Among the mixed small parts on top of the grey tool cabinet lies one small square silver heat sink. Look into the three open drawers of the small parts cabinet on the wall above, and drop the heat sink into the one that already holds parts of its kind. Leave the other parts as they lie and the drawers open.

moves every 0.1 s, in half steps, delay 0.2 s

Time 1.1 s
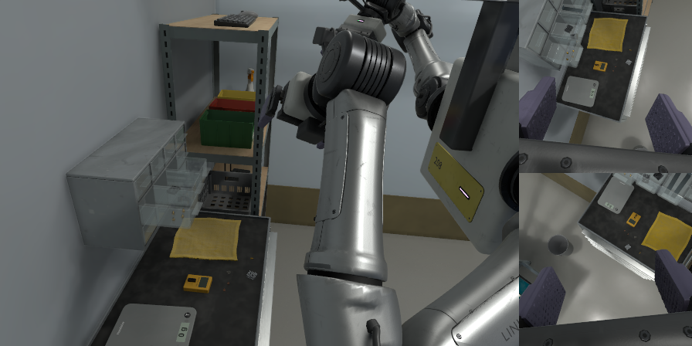C528 R551533457444575464441495581094e624519537 L517547377473564572594533506094e527575286

hold
R499500502
R495498504497502501500
R490496513496502502500
R482494522492504505500e502526508
R474492531490506505500e503534511
R467492538487508506500e500540512
R460494548484508507500e496554514
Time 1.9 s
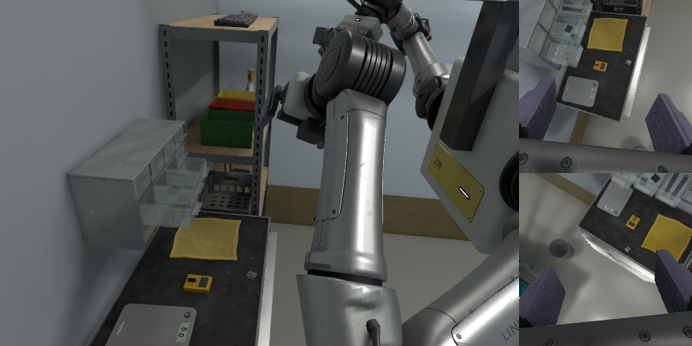C528 R548532460442572462443497582094e624524538 L517547377473564572594533506094e527575286

R453500556482510506500e490564515
R447506559482510506500e483572516
R439514561481510504500e474574512
R432524559481508504500
R426536555482508503500e459582505 Le500500500
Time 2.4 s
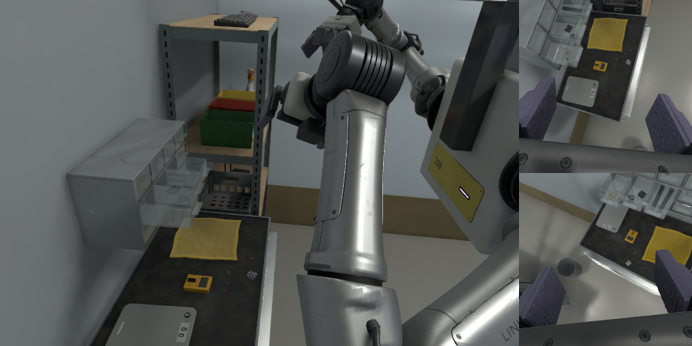C528 R536532474435563457449507586094e620541542 L517547377473564572594533506094e527575286

R419548546485506502500e450584502
R408560535486504500500e430586494
R404570518489500498500e425578488
R406572500493498496500e417566481
R405576483498496496500e416558476
